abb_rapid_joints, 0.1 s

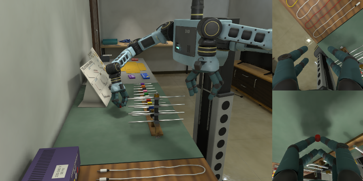R joints 51 51 -76 98 -98 68 22, 422 -161 66, -11 33 -94, -94 -34 -1, 10, tips 19 -13 131, 19 14 131, -19 7 129, -19 -6 128. L joints 95 109 -82 132 -82 101 -32, 294 408 311, 0 0 -100, 56 -83 0, 50, tips 19 33 131, 19 -33 131, -19 -33 131, -19 33 131. Torso joints 744. Base. Camera 775 1015 579, -33 -88 -33, -93 36 -1
T_ROB_R: MoveAbsJ [50.8,50.7,-75.7,97.7,-97.7,68.0,21.6], vmax, fine, tool0;
T_ROB_R: g_MoveTo 10.3;
T_ROB_R: Set_thumb [18.5,-12.9,130.6];
T_ROB_R: Set_index [18.6,13.6,131.0];
T_ROB_R: Set_middle [-18.6,7.5,128.7];
T_ROB_R: Set_ring [-18.6,-6.5,128.5];
T_ROB_L: MoveAbsJ [95.2,108.9,-81.6,132.5,-82.3,100.7,-31.6], vmax, fine, tool0;
T_ROB_L: g_MoveTo 49.8;
T_ROB_L: Set_thumb [18.9,33.1,130.6];
T_ROB_L: Set_index [18.6,-32.9,131.4];
T_ROB_L: Set_middle [-18.6,-32.9,131.1];
T_ROB_L: Set_ring [-18.6,32.8,131.2];
Set_torso [743.7];
Set_base [0.0,0.0,0.0];

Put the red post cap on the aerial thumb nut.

T_ROB_R: MoveAbsJ [55.8,46.2,-75.6,104.6,-96.9,76.3,23.2], vmax, fine, tool0;
T_ROB_R: g_MoveTo 0.0;
T_ROB_R: Set_thumb [18.6,-7.9,129.1];
T_ROB_R: Set_index [18.6,5.8,128.6];
T_ROB_R: Set_middle [-18.6,6.1,128.2];
T_ROB_R: Set_ring [-18.6,-4.7,128.0];
T_ROB_L: g_MoveTo 49.6;
T_ROB_L: Set_index [18.6,-33.1,131.4];
T_ROB_L: Set_ring [-18.6,32.9,131.1];
